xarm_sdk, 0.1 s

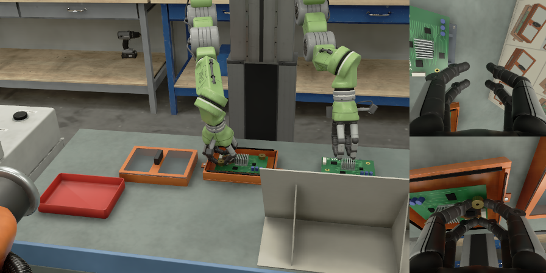R 481 -61 45, -34 4 -94, -10 -100 0, 16, tips 18 -16 146, 18 16 146, -18 6 142, -18 -5 142. L 555 308 136, 35 8 -93, 92 15 36, 28, tips 18 22 147, 18 -22 147, -18 -22 147, -18 22 147. Base. Camera 1821 212 917, -84 -20 -50, -21 98 -5
right.set_servo_cartesian([481.2, -60.5, 44.9, -179.7, 19.9, -5.6])
right.set_gripper_position(109)
right.move_thumb(18.2, -15.7, 146.0)
right.move_index(18.4, 16.4, 146.5)
right.move_middle(-18.4, 6.2, 142.0)
right.move_ring(-18.4, -5.2, 142.1)
left.set_servo_cartesian([555.4, 307.7, 136.0, 159.2, -1.0, 99.9])
left.set_gripper_position(192)
left.move_thumb(18.4, 22.3, 146.9)
left.move_index(18.4, -22.2, 146.7)
left.move_middle(-18.4, -22.5, 146.8)
left.move_ring(-18.4, 22.4, 146.7)
base.move(0.0, 0.0, 0.0)

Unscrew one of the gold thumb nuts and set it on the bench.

right.set_servo_cartesian([481.8, -63.6, 45.2, -179.8, 20.0, 7.7])
right.set_gripper_position(1)
right.move_thumb(18.2, 5.9, 135.3)
right.move_index(18.4, -16.5, 128.5)
right.move_middle(-18.4, -13.9, 130.7)
right.move_ring(-18.4, 14.9, 130.7)
left.set_servo_cartesian([555.4, 307.7, 136.0, 159.2, -0.9, 99.9])
left.set_gripper_position(190)
left.move_index(18.4, -21.4, 146.6)
left.move_ring(-18.4, 22.5, 146.8)
base.move(0.1, 0.0, 0.0)
